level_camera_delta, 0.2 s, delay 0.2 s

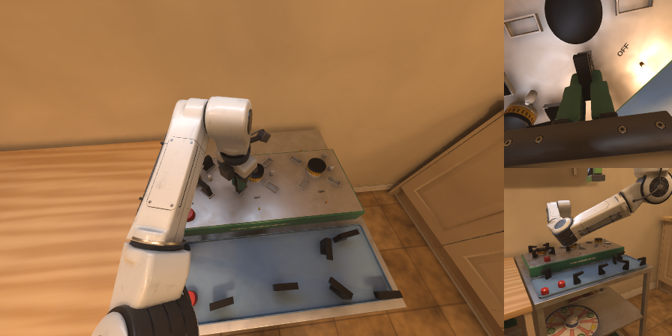R -37 422 255, 0 100 0, 77 0 -63, 14. Base. Head 10 54. Camera 1327, 0 81 59, 100 0 0

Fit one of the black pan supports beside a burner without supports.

R500513500500500500487 B500500500
